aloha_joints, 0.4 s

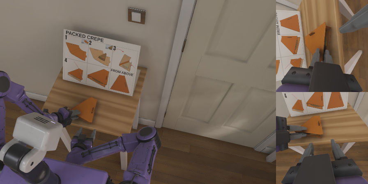R joints 70 11 65 121 -43 130 -114, 384 38 40, 86 7 -51, 8 -100 0, 60. L joints 129 11 11 131 -31 49 -119, 469 128 33, 63 -38 -68, -61 29 -73, 19. Torso joints 726. Base. Camera -71 -280 1272, 52 8 -85, 21 -98 3
[2.246, 0.187, 0.192, 2.278, -0.533, 0.848, -2.082, 0.20, 1.227, 0.186, 1.140, 2.120, -0.753, 2.269, -1.987, 0.63, 0.726, 0.000, 0.000, 0.000]

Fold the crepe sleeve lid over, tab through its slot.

[2.441, 0.299, 0.115, 2.377, -0.585, 0.713, -2.035, 0.57, 1.226, 0.185, 1.140, 2.118, -0.752, 2.269, -1.987, 0.63, 0.726, 0.000, 0.000, 0.000]
